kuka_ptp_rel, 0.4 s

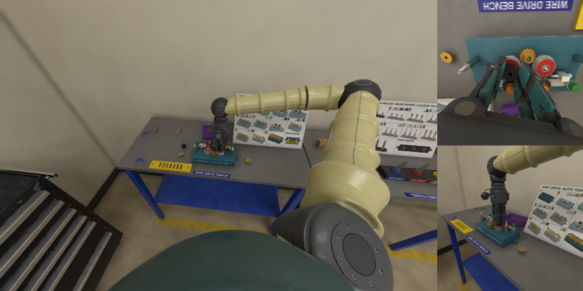R joints 109 73 61 120 -91 -78 106, 600 -397 107, 0 0 -100, 86 50 0, 25. Torso joints 702. Base. Head -35 45. Camera 117 -48 703, 58 -40 -71, -57 -82 0

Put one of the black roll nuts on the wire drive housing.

PTP_REL {A1 0.50, A2 -0.03, A3 -0.33, A4 -0.09, A5 0.23, A6 -0.13, A7 44.47}
GRIP(17.0)
SET_torso({t1 -2.4})
